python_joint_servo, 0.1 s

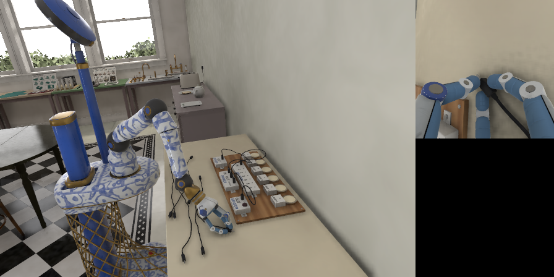R joints 38 51 -14 106 -29 -29 -153, 495 -454 15, 58 -47 -67, -53 40 -74, 14, tips 0 -16 147, 14 5 146, -13 4 146. Torso joints 567. Base. Camera 347 -1290 750, 12 92 -38, 98 -16 -9
arm.servo_j([0.660, 0.897, -0.250, 1.853, -0.499, -0.505, -2.662])
arm.gripper.move(0.014)
arm.move_thumb(0.000, -0.016, 0.147)
arm.move_index(0.014, 0.005, 0.146)
arm.move_middle(-0.013, 0.004, 0.146)
torso.move(0.567)
base.move(0.000, 0.000, 0.000)

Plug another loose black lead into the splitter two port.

arm.servo_j([0.641, 0.918, -0.273, 1.844, -0.503, -0.516, -2.640])
arm.gripper.move(0.006)
arm.move_thumb(0.000, -0.011, 0.147)
arm.move_index(0.009, 0.006, 0.147)
arm.move_middle(-0.008, 0.005, 0.147)
